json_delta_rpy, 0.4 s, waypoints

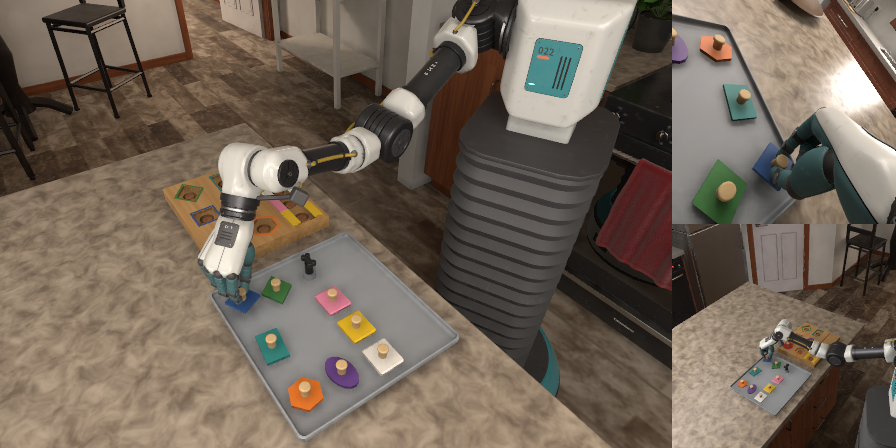R 695 -331 41, 0 0 -100, 98 21 0, 2, tips 15 34 124, 16 58 126, 7 44 67, -9 40 59, -21 40 54. Base. Camera 1086 105 662, -66 -40 -64, -51 86 -1

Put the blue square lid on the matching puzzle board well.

{"arm": {"position": {"x": -39.4, "y": -60.7, "z": 38.8}, "rotation": {"roll": 0.0, "pitch": -0.1, "yaw": -7.3}, "grip": 0.00, "thumb": {"thumb_x": 1.2, "thumb_y": 12.5, "thumb_z": -3.8}, "index": {"index_x": 1.9, "index_y": -11.3, "index_z": -4.2}, "middle": {"middle_x": 0.0, "middle_y": 0.1, "middle_z": -4.6}, "ring": {"ring_x": -1.0, "ring_y": 1.7, "ring_z": -2.4}, "little": {"little_x": -0.1, "little_y": 1.2, "little_z": -2.5}}, "base": {"forward": -0.1, "left": 0.5, "turn_left": 0.0}}
